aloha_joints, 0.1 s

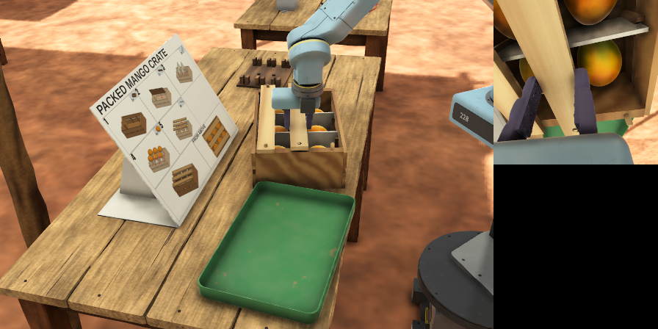R joints -2 46 -9 90 -17 54 -84, 618 -70 119, -6 -15 -99, -92 40 0, 37. Torso joints 530. Camera 1093 902 708, -27 -80 -54, -94 35 -4
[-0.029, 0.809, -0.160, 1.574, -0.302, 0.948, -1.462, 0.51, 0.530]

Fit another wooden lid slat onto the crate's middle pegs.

[-0.028, 0.817, -0.159, 1.573, -0.301, 0.944, -1.458, 0.02, 0.530]
